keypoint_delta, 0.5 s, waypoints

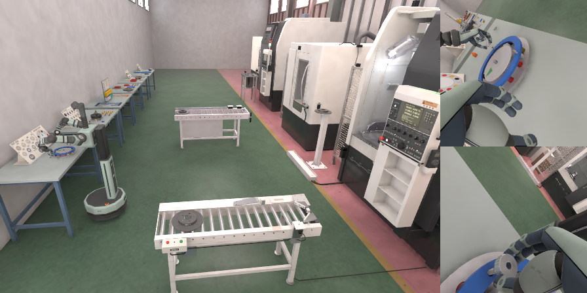R -1995 1373 3092, 0 100 0, 98 0 20, 22, tips 12 23 104, 20 58 105, 4 57 105, -9 36 47. L -1951 1336 2650, 0 100 0, 13 0 -99, 35, tips 12 -16 104, 20 -63 105, 5 -63 105, -8 -34 55. Base. Camera 2307, 1 41 91, 100 -1 0

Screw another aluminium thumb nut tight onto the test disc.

R502522498514500503486500497t503520493i498487496m500490496r500500500 L500500499499500500499500500t500501500i500500500m500500500r500500500 B500499500
